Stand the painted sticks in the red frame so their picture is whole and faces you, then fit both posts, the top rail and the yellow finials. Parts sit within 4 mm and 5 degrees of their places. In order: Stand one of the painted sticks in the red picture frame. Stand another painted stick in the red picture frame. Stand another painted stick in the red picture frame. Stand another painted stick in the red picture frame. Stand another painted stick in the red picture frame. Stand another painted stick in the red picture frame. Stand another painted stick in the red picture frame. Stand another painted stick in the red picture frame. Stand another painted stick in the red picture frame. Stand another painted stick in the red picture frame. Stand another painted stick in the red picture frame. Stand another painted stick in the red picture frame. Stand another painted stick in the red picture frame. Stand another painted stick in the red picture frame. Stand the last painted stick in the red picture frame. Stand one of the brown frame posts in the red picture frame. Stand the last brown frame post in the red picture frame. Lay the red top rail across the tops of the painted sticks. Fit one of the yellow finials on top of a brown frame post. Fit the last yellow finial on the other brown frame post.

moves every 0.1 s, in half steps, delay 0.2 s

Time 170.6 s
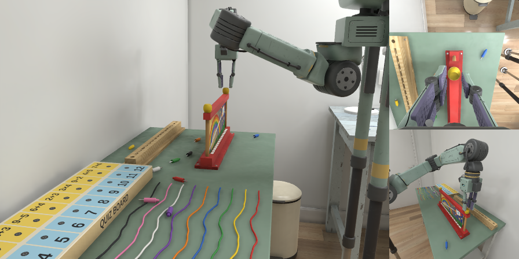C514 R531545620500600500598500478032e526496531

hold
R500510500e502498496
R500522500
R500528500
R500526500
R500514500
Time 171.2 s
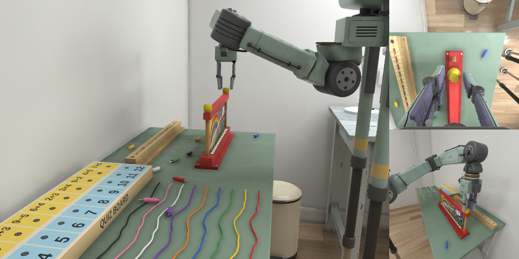C514 R531547620500600500598500478033e526497531

R500504500
hold
R500500500500500500467
hold
hold
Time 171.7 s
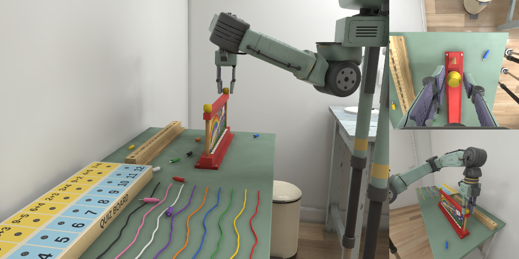C514 R531551621500600500598500478033e525498531

hold
hold
hold
R500498500
R500496500
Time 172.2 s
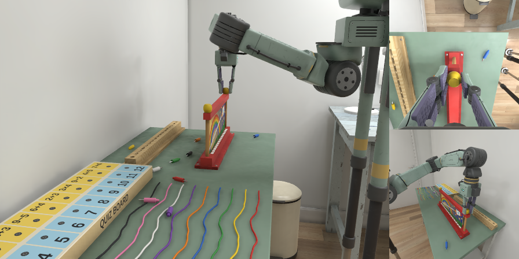C514 R531551621500600500598500478024e525498531

R500494500
hold
hold
hold
R500504500
R500506500500500500527
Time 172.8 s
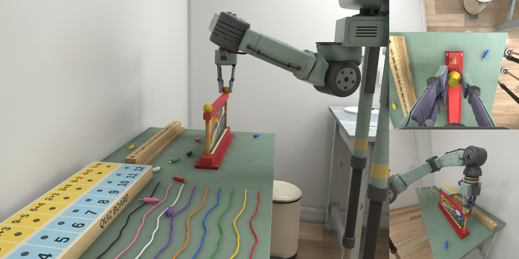C514 R531550621500600500598500478023e525498531

hold
R500502500
hold
hold
hold
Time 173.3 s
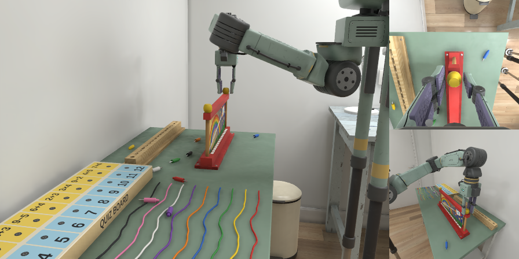C514 R531551621500600500598500478039e525499531

R500498500
R500486500
R500472500
R504456500e509476500
R512444499e513468500
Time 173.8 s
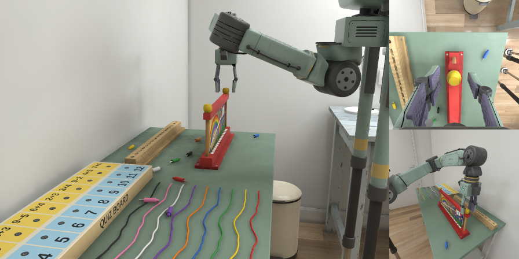C514 R531549621500600500598500478051e525498531

R532448493e510480498
R556462488e497506501
R574468483
R584468481
R584470481
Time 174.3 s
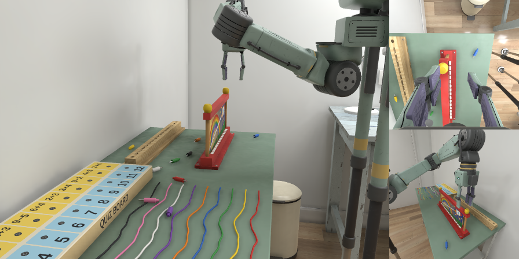C514 R540537619500600500598500478051e527494531

R578474483
R559480487
R536486493
R517494497e496506505
hold
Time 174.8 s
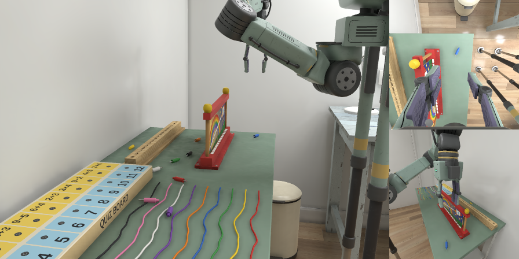C514 R559530614499600500598501478050e530489531

R500502500501500498500
hold
hold
R499500502
hold
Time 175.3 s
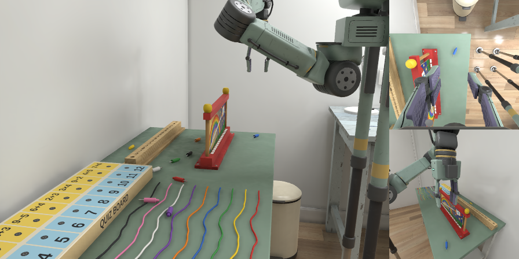C514 R560529614500600500598500478050e529490532

hold
hold
hold
hold
hold
hold
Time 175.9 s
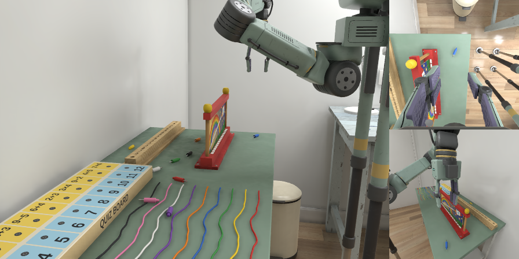C514 R560529614500600500598500478050e529490532

hold
hold
hold
hold
hold
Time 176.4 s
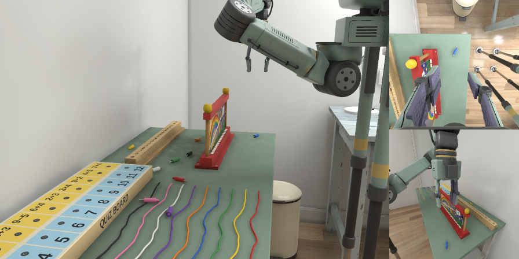C514 R560529614500600500598500478050e529490532

done
